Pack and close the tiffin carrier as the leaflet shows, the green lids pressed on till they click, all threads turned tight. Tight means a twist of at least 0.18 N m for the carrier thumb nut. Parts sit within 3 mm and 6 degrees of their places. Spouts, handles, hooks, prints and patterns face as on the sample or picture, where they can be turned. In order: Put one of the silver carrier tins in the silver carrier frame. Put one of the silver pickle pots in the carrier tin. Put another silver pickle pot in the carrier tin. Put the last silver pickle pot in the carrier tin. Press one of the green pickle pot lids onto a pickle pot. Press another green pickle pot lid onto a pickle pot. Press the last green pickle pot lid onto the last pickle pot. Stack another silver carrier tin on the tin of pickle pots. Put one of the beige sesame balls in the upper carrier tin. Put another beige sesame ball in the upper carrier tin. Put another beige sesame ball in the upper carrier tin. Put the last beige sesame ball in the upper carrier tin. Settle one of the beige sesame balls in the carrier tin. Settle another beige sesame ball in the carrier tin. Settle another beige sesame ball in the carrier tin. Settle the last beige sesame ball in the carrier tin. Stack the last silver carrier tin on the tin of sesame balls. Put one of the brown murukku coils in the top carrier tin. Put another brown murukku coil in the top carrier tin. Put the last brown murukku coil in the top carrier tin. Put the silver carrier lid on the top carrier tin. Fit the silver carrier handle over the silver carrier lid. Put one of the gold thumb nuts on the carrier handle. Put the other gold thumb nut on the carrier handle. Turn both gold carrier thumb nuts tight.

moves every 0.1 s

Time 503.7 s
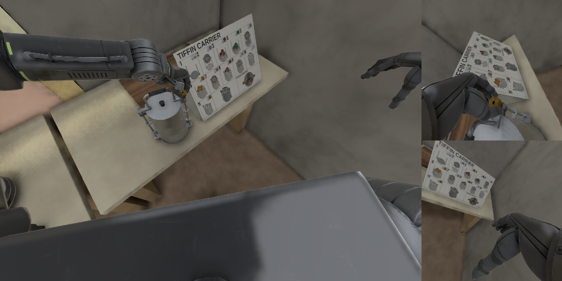C563 R602573320500600500483500599081t513489603i518589604m503590605r489590602l476588586e624563233 L476605349500600500459500409017t513477605i520448605m506446605r491464547l482465543e403538292

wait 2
Lt500490498i499504499m499506498
Lt500499500i500501500m500501500
Lt500501500i500499500m500499500
Lt500501500i500498500m500498500
Lt500501500i500497500m500498500
Lt500502500i500497500m500497500
Lt500505499i500494500m500495500r500501503l500501503
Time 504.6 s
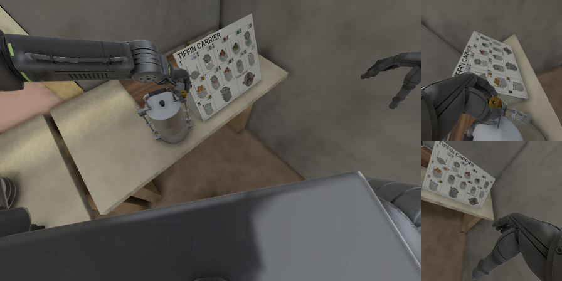C563 R602573320500600500483500599081t513489603i518589604m503590605r489590602l476588586e624563233 L475605349500600500459500409023t513480605i520445605m506444606r491464547l482465543e403538292

Lt500504500
Lt500502500r500502506l501502505
Lr500500504l500500503
L500494498t500499500r500500502
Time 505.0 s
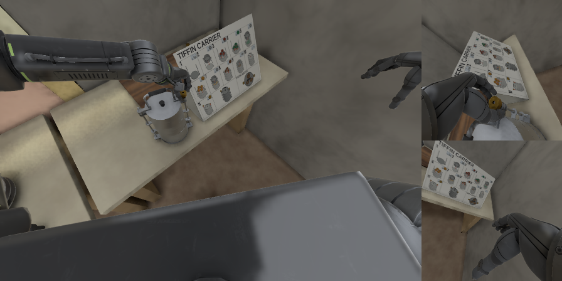C563 R602573320500600500483500599081t513489603i518589604m503590605r489590602l476588586e624563233 L475605349500600500459500409031t513483605i520440605m506439606r492466552l482467547e403538292

L499484498r500500502l500500501
L497469498l500500501
L493452497500499500500
L481446494500497500500r500500502l500500501e486471480
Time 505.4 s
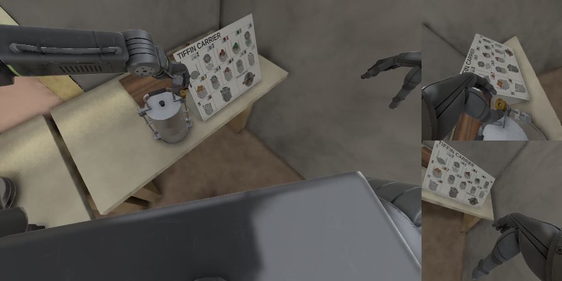C563 R602573320500600500483500599081t513489603i518589604m503590605r489590602l476588586e624563233 L475598349500600500459500409031t513483605i520440605m506439606r492466554l482466548e402535290

L464449489500493500500e476474471
L447462485500490500500e466483462
L434478482500487500500e459494456
L426491480500486500500e457504452
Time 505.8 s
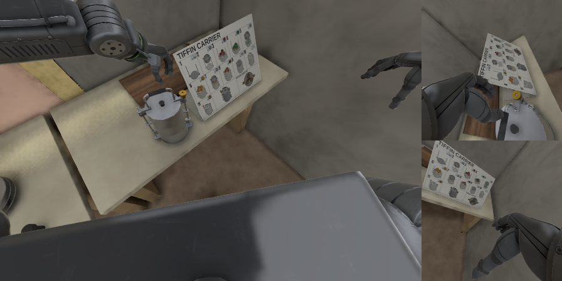C563 R602573320500600500483500599081t513489603i518589604m503590605r489590602l476588586e624563233 L462585346500600500467500406031t513483605i520440605m506439606r492466555l481466549e393528280

L423499479499485500500e458509449
L423504479499485500500e461514448
L423507479499485500500e465517447
L424512479500485500500e469521447
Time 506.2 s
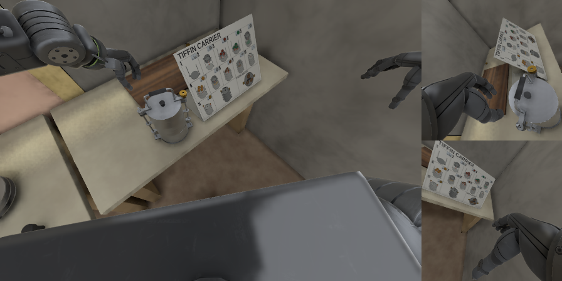C563 R602573320500600500483500599081t513489603i518589604m503590605r489590602l476588586e625563233 L440585340501600500482500402031t513483605i520440605m506439606r492466555l481466549e380532265

L425518479500485501500e473523448
L427525480500484501500
L430532480499484501500
L432537481499484501500
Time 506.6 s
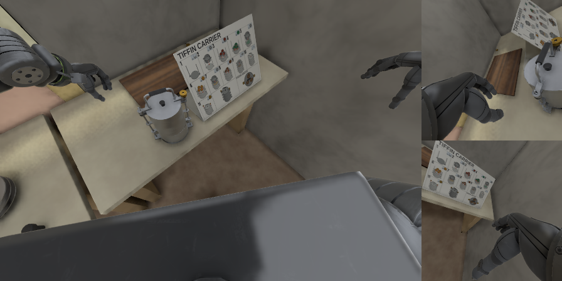C563 R603573320500600500483500599081t513489603i518589604m503590605r489590602l476588586e625563233 L417591335501600500498500400031t513483605i520440605m506439606r492466555l481466549e373539250

L434540481500485500500
L434541482500485500500
L435541482500485500500
L436540482500485501500
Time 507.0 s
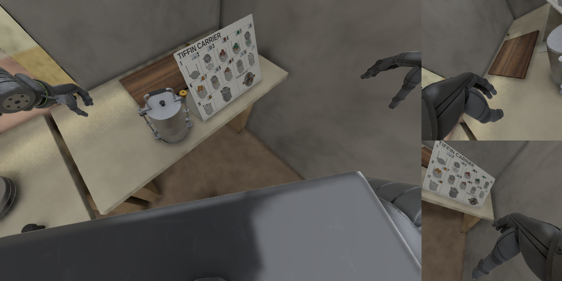C563 R602573320500600500483500599081t513489603i518589604m503590605r489590602l476588586e625563233 L397604330501600500514500401031t513483605i520440605m506439606r492466555l481466549e370547238

L438539482500486501500
L445535484500487501500
L455528487500490501500
L469519490500493501500
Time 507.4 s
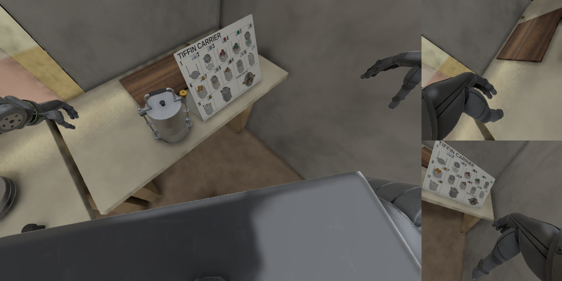C563 R602573320500600500483500599081t513489603i518589604m503590605r489590602l476588586e625563234 L380615325501600500527500404031t513483605i520440605m506439606r492466555l481466549e369551232

hold
hold
L498501498
L500500499
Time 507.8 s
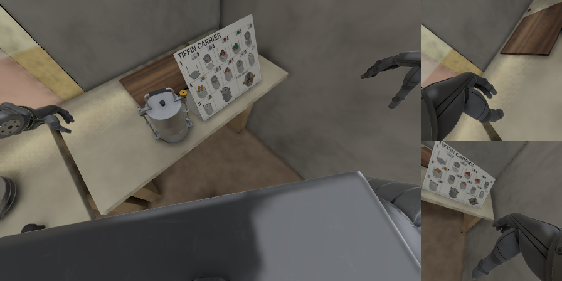C563 R602573320500600500483500599081t513489603i518589604m503590605r489590602l476588586e625563233 L375618324500600500530500405031t513483605i520440605m506439606r492466555l482466549e369552231

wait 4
L501499499
hold
hold
L501499500 B502500498
B507499493
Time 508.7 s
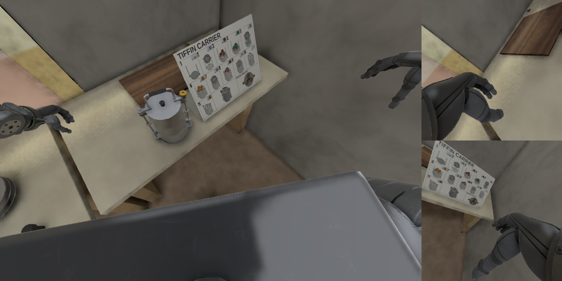C563 R602573320500600500483500599081t513489603i518589604m503590605r489590602l476588586e625563234 L376618324500600500530500405031t513483605i520440605m506439606r492466555l481466549e369552231

B516497484
L500500501 B524495476
B533494467
B540492460
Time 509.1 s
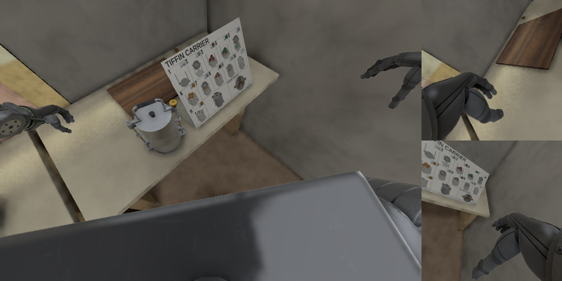C563 R602573320500600500483500599081t513489603i518589604m503590605r489590602l476588586e625563234 L376617324500600500530500405031t513483605i520440605m506439606r492466555l481466549e369552228

B547490453
B552489448
B557488442
B561486438
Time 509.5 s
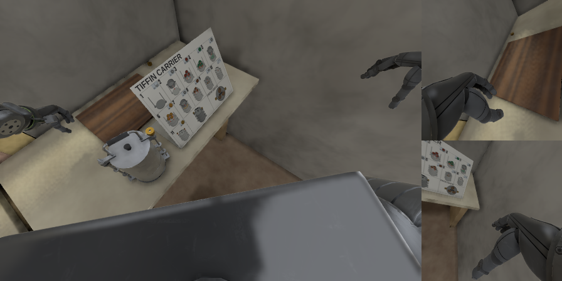C563 R603573320500600500483500599081t513489603i518589604m503590605r489590602l476588586e625563234 L376618324500600500530500405031t513483605i520440605m506439606r492466555l481466549e369552225

B564485435
B565485433
B566485431
B566485432
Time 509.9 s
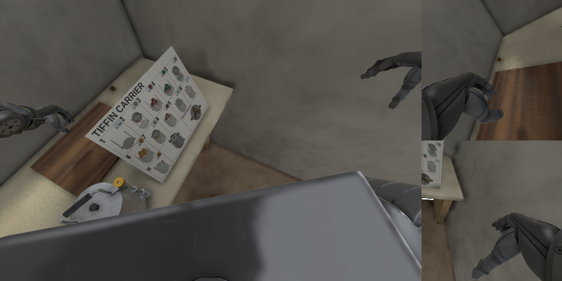C563 R603573320500600500483500599081t513489603i518589604m503590605r489590602l476588586e625563233 L376618324500600500530500405031t513483605i520440605m506439606r492466555l482466549e369552224

B566485434
B563486436
B559487439
B554488444
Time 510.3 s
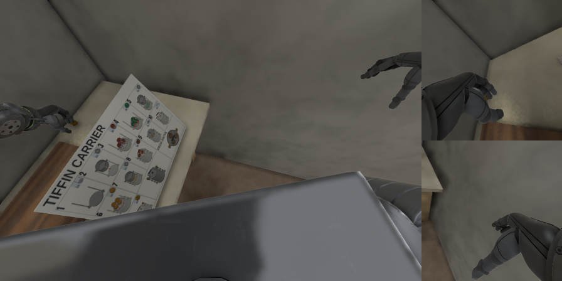C563 R603573320500600500483500599081t513489603i518589604m503590605r489590602l476588586e625563232 L376618324500600500530500405031t513483605i520440605m506439606r492466555l482466549e369552224

B549489450
B543491457
B536493464
B529495471
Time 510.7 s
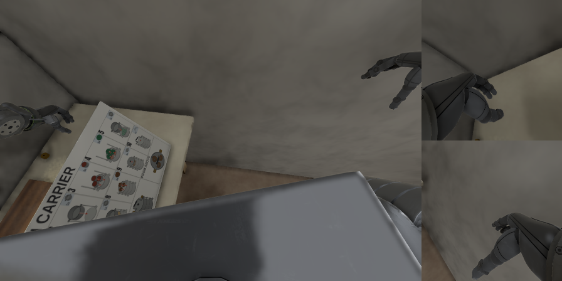C563 R603573319500600500483500599081t513489603i518589604m503590605r489590602l476588586e625563232 L376618323500600500530500405031t513483605i520440605m506439606r492466555l482466549e369552226

B521496479
B512498488
hold
hold
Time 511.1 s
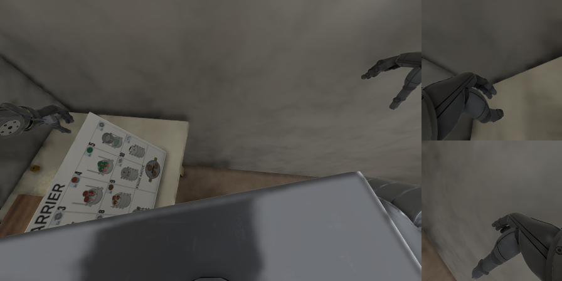C563 R603573319500600500483500599081t513489603i518589604m503590605r489590602l476588586e625563232 L376618323500600500530500405031t513483605i520440605m506439606r492466555l482466549e369552229

hold
L500500500
hold
hold
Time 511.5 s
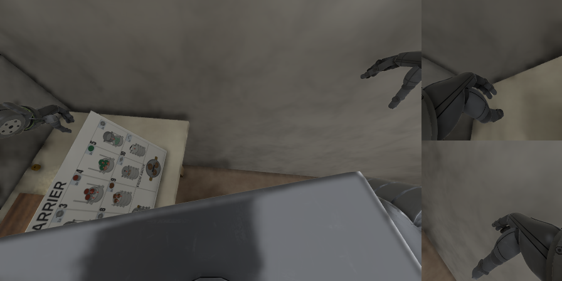C563 R602573320500600500483500599081t513489603i518589604m503590605r489590602l476588586e625563233 L376618324500600500530500405031t513483605i520440605m506439606r492466555l482466549e369552231

hold
hold
L500489498i500499500m500499500
L498480499500498500500t500501500i500498500
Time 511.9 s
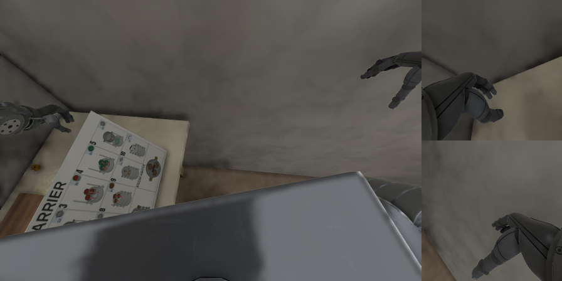C563 R603573320500600500483500599081t513489603i518589604m503590605r489590602l476588586e625563234 L376616324500600500531500405031t513483605i520439605m506439606r492466555l482466549e369552231

L490474498500493500500
L481475497500486500500i500499500
L473486496500480500500
L467499496500476500500
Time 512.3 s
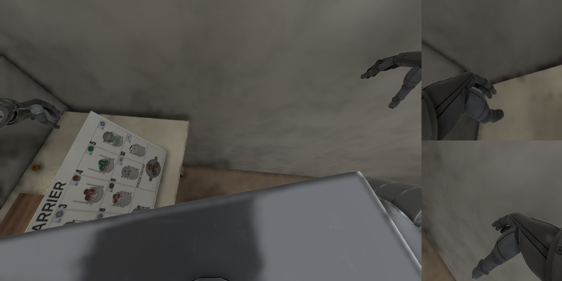C563 R602573320500600500483500599081t513489603i518589604m503590605r489590602l476588586e625563234 L370610324500600500544500410033t513483605i520438605m506438606r492466555l482466549e369551229

L465510496500474500500
L464516496500473500500
L464518495500473501500
L464518495500473501500
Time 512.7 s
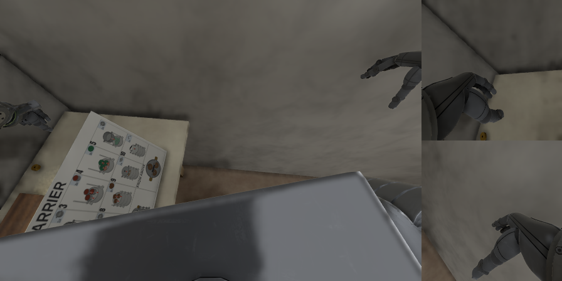C563 R602573320500600500483500599081t513489603i518589604m503590605r489590602l476588586e625563233 L359615323500600500567500426033t513483605i520438605m506438606r492466555l482466549e369551231

L463517495500473501500
L463517495500473501500
L464517495501473500500
L464518494501473500500
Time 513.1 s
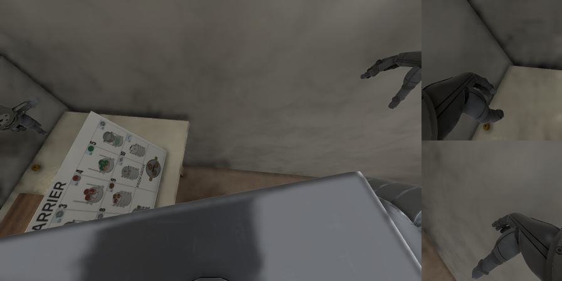C563 R602573320500600500483500599081t513489603i518589604m503590605r489590602l476588586e625563233 L348620322501600500585499447033t513483605i520438605m506438606r492466555l481466549e370552236

L466518492500473501500e502500521
L468519489500473501500e502501521
L472519485500473501500e502500518
L475520481500473501500
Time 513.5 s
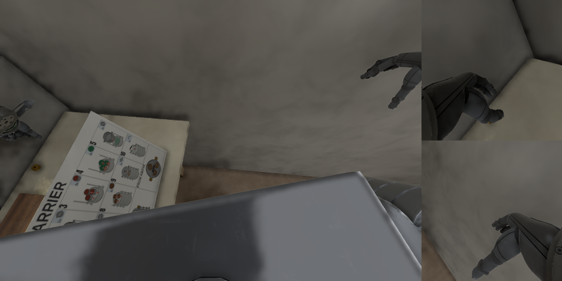C563 R603573320500600500483500599081t513489603i518589604m503590605r489590602l476588586e625563233 L338627318500600500596500473033t513483605i520438605m506438606r492466555l482466549e370552242

L478521477500473501500
L480522473500473500500
L481522471500473500500
L482522471500473500500
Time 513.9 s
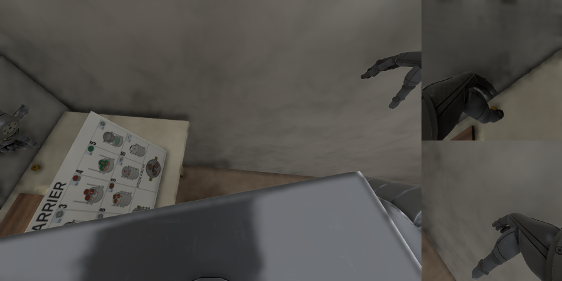C563 R603573320500600500483500599081t513489603i518589604m503590605r489590602l476588586e625563233 L332633311500600500600500502033t513483605i520438605m506438606r492466555l482466549e371554245

L482523471500473500500
L483523471500473500500
L483522471500474501500
L485520474500476501500
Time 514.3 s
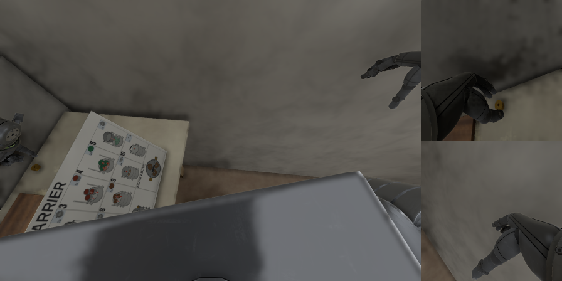C563 R603573320500600500483500599081t513489603i518589604m503590605r489590602l476588586e625563233 L327640303500600501596500529033t513483605i520438605m506438606r492466555l482466549e372557248

L488518479500481501500
L492516486500487500500
L496512491
L497509495500496500500
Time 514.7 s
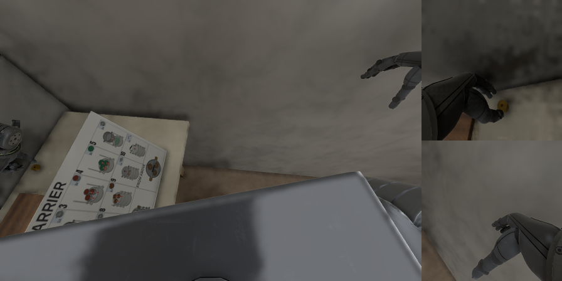C563 R603573320500600500483500599081t513489603i518589604m503590605r489590602l476588586e625563233 L324645298500600501590500543033t513483605i520438605m506438606r492466555l482466549e373559250

hold
L499503498
hold
hold
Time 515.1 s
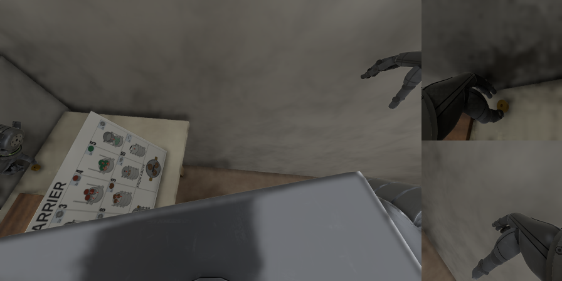C563 R603573320500600500483500599081t513489603i518589604m503590605r489590602l476588586e625563233 L324646298500600501590500544033t513483605i520438605m506438606r492466555l482466549e373560251

L501500499
hold
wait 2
L500507500499499500500
L500514500
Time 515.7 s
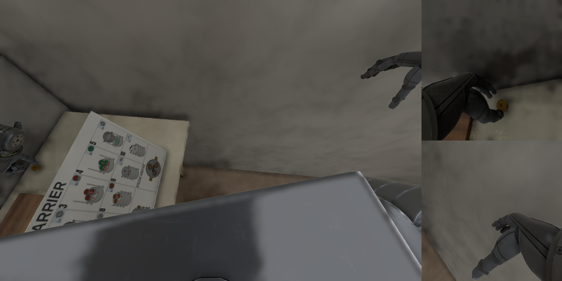C563 R603573320500600500483500599081t513489603i518589604m503590605r489590602l476588586e625563233 L324647298500600500590500544033t513483605i520438605m506438606r492466555l482466549e373561251

L500519500
L501519500
L501513499
hold
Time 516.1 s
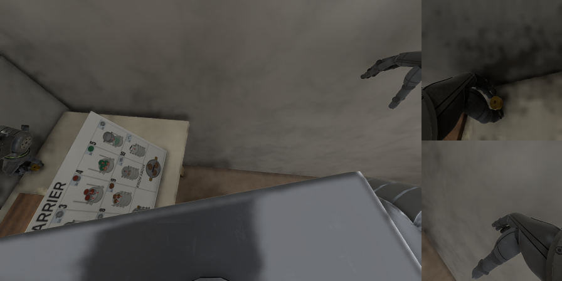C563 R603573320500600500483500599081t513489603i518589604m503590605r489590602l476588586e625563233 L324653298500600500590500544033t513483605i520438605m506438606r492466555l482466549e375564254

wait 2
L500500499
hold
Lt500496500i500503500m500504500l501501501
Lt500494500i500505500m500506500
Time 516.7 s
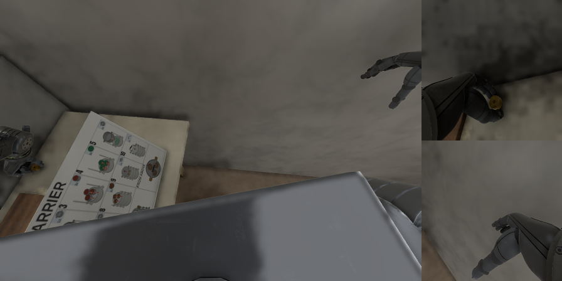C563 R603573320500600500483500599081t513489603i518589604m503590605r489590602l476588586e625563233 L324653298500600500590500544030t513482605i520439605m506440606r492466555l482467549e375565255

Lt500494500i500505500
Lt500494500i500506500m500506500
Lt500495500i500506500m500506500
Lt500500499i500506500m500501500
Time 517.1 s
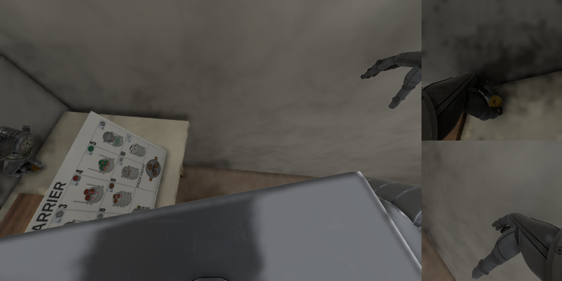C563 R603573320500600500483500599081t513489603i518589604m503590605r489590602l476588586e625563233 L324653298500600500590500544020t513478605i520445606m506445606r492466555l482467550e375565255

Lt500494498i499502499m500503498
Lt501486496i499504498m499505497r500500498l500500499
Lt501483495m499507497l500500498
Lt501485496i499505498r500500497l501500498
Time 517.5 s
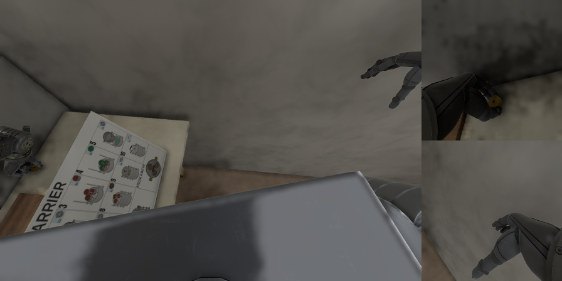C563 R603573320500600500483500599081t513489603i518589604m503590605r489590602l476588586e625563233 L324653298500600500590500544018t513476604i520445605m505445605r492466554l482467549e375565255

Ll501500498
Lr500500498l501500498
Lr500500498l500500498
hold
Lr500500498l500500498
L501498499
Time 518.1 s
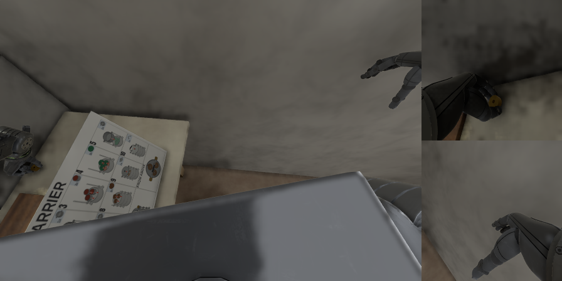C563 R603573320500600500483500599081t513489603i518589604m503590605r489590602l476588586e625563233 L324653298500600500590500544018t513476604i520445605m505445605r492466551l482467546e375565255

L502490500r500500498l500499498
L505481502500502500500
L517473509500506500500
L532470516500510500500t500487497r500499498l500499499
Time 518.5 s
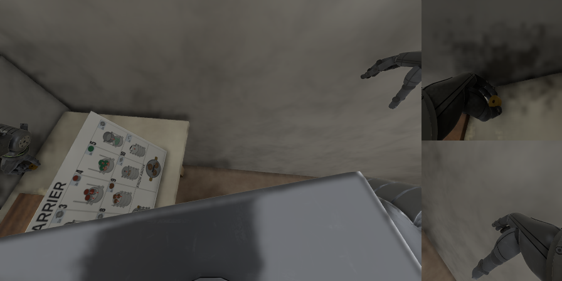C563 R603573320500600500483500599081t513489603i518589604m503590605r489590602l476588586e625563233 L325649299500600500590500543018t513476604i520445605m505445605r492466549l482466544e374562253

L547473523500514500500
L558478528500517500500t500485496i499507499m500508497
L564482532500519500500t501483494i499507498m500509496r499499499
L566485533500520499500t501482494i499508498m500510496
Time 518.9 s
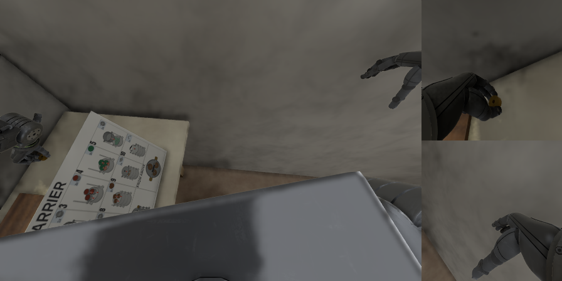C563 R603573320500600500483500599081t513489603i518589604m503590605r489590602l476588586e625563233 L340642306500600499596501528018t513476605i520445605m505445605r492465547l482465543e372558250

L564486532500520499500e503493513
L560488530500518499500r500499500
L550489525501515499500
L539492518500512500500t501485495i499507498m500509497
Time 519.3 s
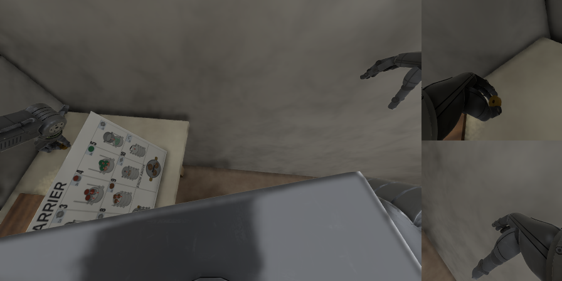C563 R602574320500600500483500599081t513489603i518589604m503590605r489590602l476588586e625563233 L359639316500600499600500509018t513476604i520446605m505445605r491464547l482465543e373556253

L524495511t500487496i499506498m500508497
Lm500507497
hold
Li500505499
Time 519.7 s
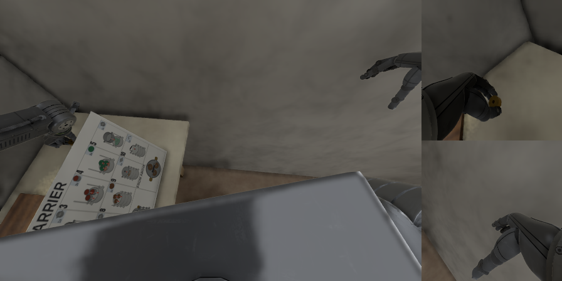C563 R602574320500600500483500599081t513489603i518589604m503590605r489590602l476588586e625563233 L365638319499600499600501503018t512476604i520446605m505445605r491464547l482465543e374556255

L500499499501500499500
hold
L500499499
L500499499500500500500
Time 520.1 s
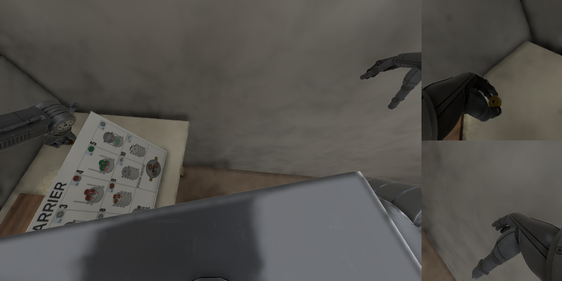C563 R603574320500600500483500599081t513489603i518589604m503590605r489590602l476588586e625563233 L365638319500600500600500502018t512476604i520446605m505445605r491464547l482465543e374556255

B496501505
Lt502487496 B489501513
B480502524
B471503533
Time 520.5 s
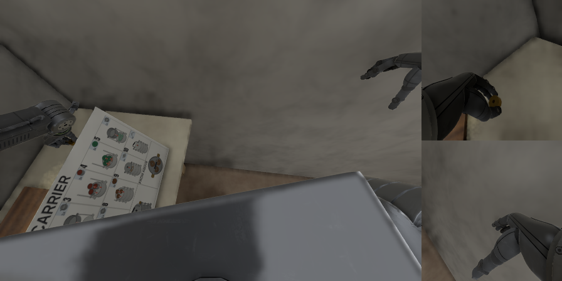C563 R603574319500600499483501599081t513489603i518589604m503590605r489590602l476588586e625563231 L365638318500600499600500502018t513476604i520446605m505445605r491464547l482465543e374556253

B463504543
B456504551
B450504559
B444504566
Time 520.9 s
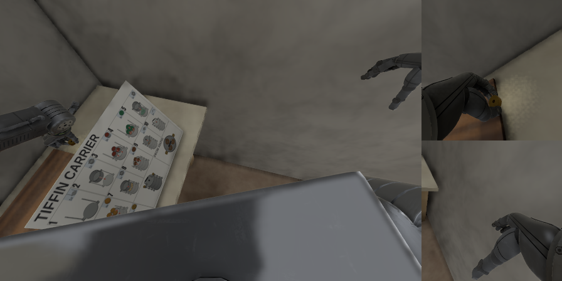C563 R603573319500600500483500599081t513489603i518589604m503590605r489590602l476588586e625563232 L365638318500600500600500502018t513476604i520445605m505445605r491464547l482465543e374556254

B438504573
B434504578
B431504581
B429504583
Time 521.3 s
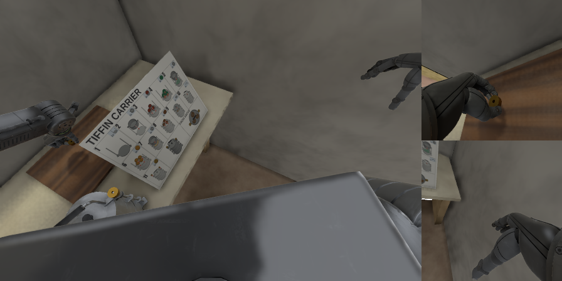C563 R603573319500600500483500599081t513489603i518589604m503590605r489590602l476588586e625563233 L365638318500600500600500502018t513476604i520445605m505445605r491464547l482465543e374556254

B427504585
B427504586
B428503585
B430504583
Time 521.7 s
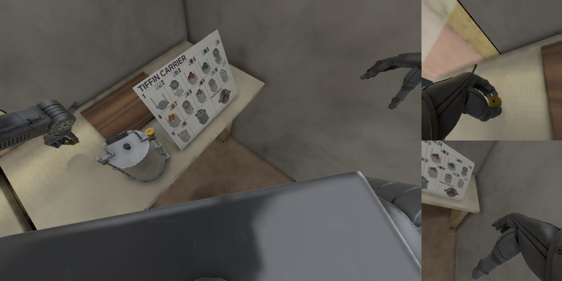C563 R603573320500600500483500599081t513489603i518589604m503590605r489590602l476588586e625563233 L365638319500600500600500502018t513476604i520445605m505445605r491464547l482465543e374556255

B433504579
B437504574
Li498506498 B441504569
B447504562
